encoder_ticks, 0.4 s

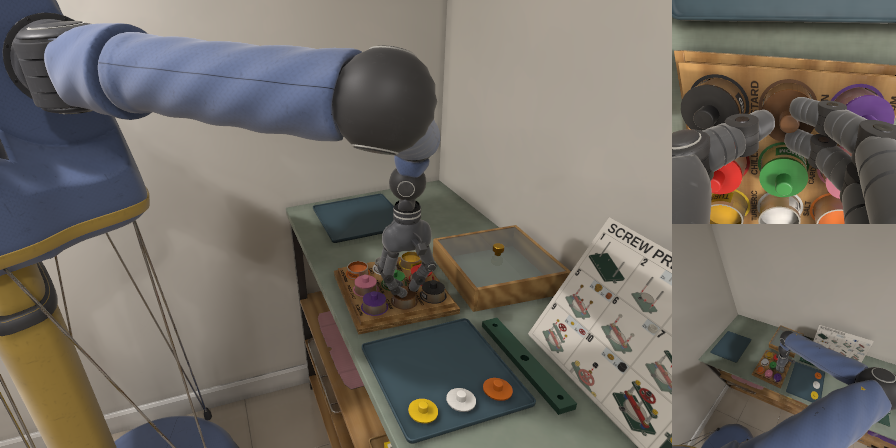R joints 91 72 -116 112 -66 -9 -26, 585 -520 74, 0 0 -100, -90 44 0, 10, tips 0 -20 177, 15 14 177, -15 12 177. Torso joints 870. Camera -100 -1161 749, 53 70 -47, 77 -63 -6
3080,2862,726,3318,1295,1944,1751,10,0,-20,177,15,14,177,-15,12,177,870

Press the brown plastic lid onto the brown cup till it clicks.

3079,2863,726,3318,1298,1944,1750,21,0,-22,177,15,21,178,-15,22,178,870
